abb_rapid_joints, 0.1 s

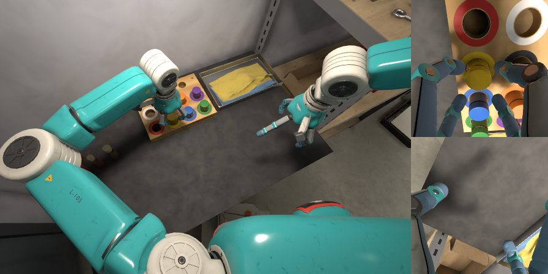R joints 137 26 -115 101 138 -53 55, 370 1 171, 1 0 -100, 95 30 1, 92, tips 0 -53 123, 96 0 108, 0 52 123, -96 0 109. L joints 57 72 -50 109 -96 91 119, 449 350 82, 5 1 -100, 31 95 3, 49, tips 0 31 123, 31 0 124, 0 -32 124, -31 0 123. Torso joints 403. Base. Camera 122 248 642, 41 -3 -91, 2 -100 4
T_ROB_R: MoveAbsJ [136.7,25.7,-115.5,101.1,137.9,-53.3,54.9], vmax, fine, tool0;
T_ROB_R: g_MoveTo 92.0;
T_ROB_R: Set_thumb [0.0,-53.0,122.9];
T_ROB_R: Set_index [96.4,0.0,108.4];
T_ROB_R: Set_middle [0.0,52.4,123.4];
T_ROB_R: Set_ring [-95.7,0.0,109.1];
T_ROB_L: MoveAbsJ [56.9,72.0,-50.1,108.5,-96.4,91.3,119.1], vmax, fine, tool0;
T_ROB_L: g_MoveTo 49.0;
T_ROB_L: Set_thumb [0.0,30.8,123.4];
T_ROB_L: Set_index [30.7,0.0,123.5];
T_ROB_L: Set_middle [0.0,-31.6,123.6];
T_ROB_L: Set_ring [-31.1,0.0,123.3];
Set_torso [403.2];
Set_base [0.0,0.0,0.0];

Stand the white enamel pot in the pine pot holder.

T_ROB_R: g_MoveTo 92.4;
T_ROB_R: Set_thumb [0.0,-53.0,123.3];
T_ROB_R: Set_index [96.1,0.0,108.6];
T_ROB_R: Set_middle [0.0,52.7,123.4];
T_ROB_R: Set_ring [-96.7,0.0,108.5];
T_ROB_L: MoveAbsJ [57.4,75.4,-48.4,108.5,-93.2,92.7,114.4], vmax, fine, tool0;
T_ROB_L: g_MoveTo 49.2;
T_ROB_L: Set_thumb [0.0,30.9,123.4];
T_ROB_L: Set_index [31.8,0.0,123.5];
T_ROB_L: Set_middle [0.0,-31.8,123.5];
T_ROB_L: Set_ring [-30.8,0.0,123.2];
Set_base [0.3,0.0,0.0];
